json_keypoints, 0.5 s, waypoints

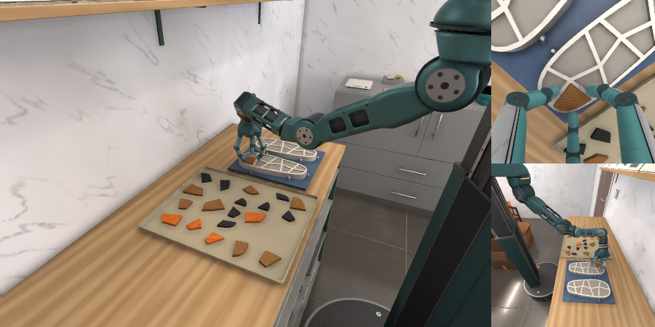R 497 -401 62, -7 0 -100, 0 100 0, 51, tips 0 -34 153, 29 17 153, -30 17 153. Base. Camera 416 602 622, 9 -85 -51, -99 -11 1
{"arm": {"points": [505.4, -400.9, 182.1, 497.1, -436.7, 62.5, 497.0, -365.6, 62.4], "thumb": [0.0, -33.6, 152.6], "index": [29.0, 16.7, 152.6], "middle": [-29.7, 17.2, 152.8]}, "base": [0.0, 0.0, 0.000]}

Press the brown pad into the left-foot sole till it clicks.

{"arm": {"points": [500.6, -402.5, 173.3, 484.1, -447.2, 57.6, 483.2, -376.1, 52.2], "index": [29.3, 17.2, 152.5], "middle": [-29.8, 16.8, 152.9]}, "base": [0.1, 0.0, 0.000]}
